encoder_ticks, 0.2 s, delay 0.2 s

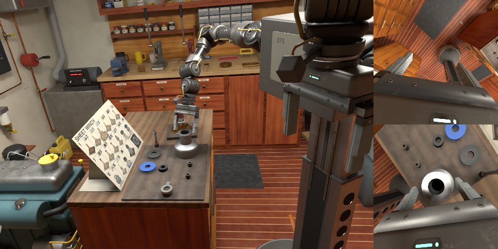R joints 33 88 -72 120 -31 -13 -110, 356 -451 142, 33 26 -91, 63 -78 1, 93. L joints -23 142 28 100 -73 45 131, 466 429 543, 0 0 -100, 0 -100 0, 110. Torso joints 935. Base. Camera 772 694 771, -31 -84 -44, -92 39 -9
2427,3050,1228,3415,1695,1902,793,93,1783,3668,2366,3183,1217,2556,3537,110,935,0,0,2048

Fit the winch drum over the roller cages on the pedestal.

2412,3033,1218,3394,1718,1898,775,93,1784,3668,2366,3183,1217,2555,3536,110,935,0,0,2048
